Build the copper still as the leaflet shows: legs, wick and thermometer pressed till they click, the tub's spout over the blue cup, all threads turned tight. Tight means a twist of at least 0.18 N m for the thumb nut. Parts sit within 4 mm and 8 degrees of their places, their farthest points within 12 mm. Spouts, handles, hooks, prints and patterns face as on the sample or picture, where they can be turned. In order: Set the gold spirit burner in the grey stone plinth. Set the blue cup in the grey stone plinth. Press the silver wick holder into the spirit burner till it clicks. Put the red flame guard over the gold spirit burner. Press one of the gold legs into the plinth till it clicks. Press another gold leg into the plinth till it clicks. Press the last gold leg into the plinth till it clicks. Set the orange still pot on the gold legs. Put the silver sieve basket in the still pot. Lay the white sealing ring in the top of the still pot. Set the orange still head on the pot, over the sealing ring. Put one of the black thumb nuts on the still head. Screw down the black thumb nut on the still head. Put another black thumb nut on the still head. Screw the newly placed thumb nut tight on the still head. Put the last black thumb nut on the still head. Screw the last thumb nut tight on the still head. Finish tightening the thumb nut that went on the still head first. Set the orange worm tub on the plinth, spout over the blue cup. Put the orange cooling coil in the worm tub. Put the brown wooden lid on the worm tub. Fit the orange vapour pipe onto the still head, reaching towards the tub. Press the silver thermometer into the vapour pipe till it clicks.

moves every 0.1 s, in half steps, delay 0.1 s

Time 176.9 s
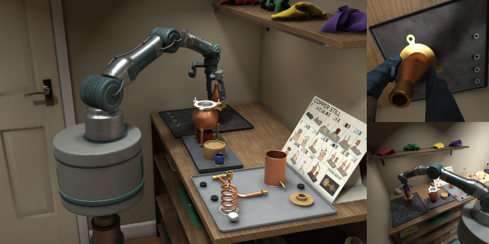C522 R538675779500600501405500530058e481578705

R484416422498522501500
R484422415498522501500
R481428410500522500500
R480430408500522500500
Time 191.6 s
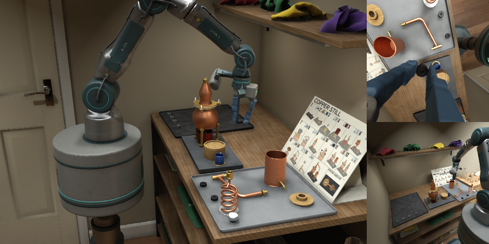C522 R550653633491600501404491527025e476534633

R466480614501450506500
R479482617501448506500
R490482619501448506500
R496484618501450508500
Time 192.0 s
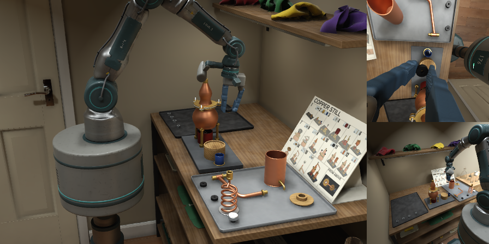C522 R544649656487599496401487491025e474533644

R503486617503456507500
R505490617502462505500
R504494610503470503500
R502498600503480503500
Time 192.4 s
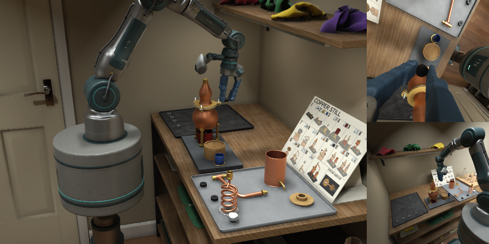C522 R544647677485599493408483465025e476536652

R501508579503490501500
R501516555
R502520528502498499500
R499518507
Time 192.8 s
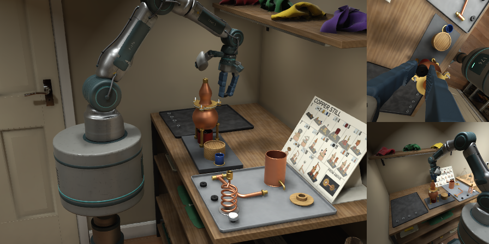C522 R545649694484598491412482456025e480541661

R499510498
R498502496500500500490
hold
hold
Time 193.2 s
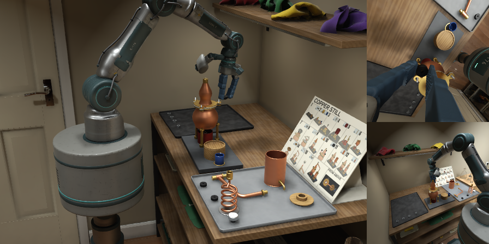C522 R545651695484598492413482455025e481542662

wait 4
R500498496
R499498494
hold
R498498496
